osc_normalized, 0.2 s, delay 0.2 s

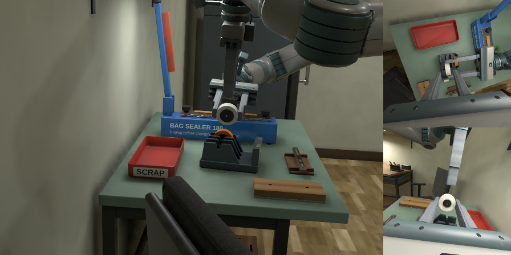R 570 70 140, 18 97 -18, 98 -17 6, 50. L 571 92 205, 0 -20 -98, -18 -96 19, 38. Base. Camera 677 1210 412, -2 -96 -26, -100 1 4

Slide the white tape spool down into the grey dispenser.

[0.000, 0.000, 0.000, 0.000, 0.000, 0.000, 0.37, -0.001, 0.005, -0.003, 0.000, 0.000, 0.000, 0.40, 0.000, 0.000, 0.000]
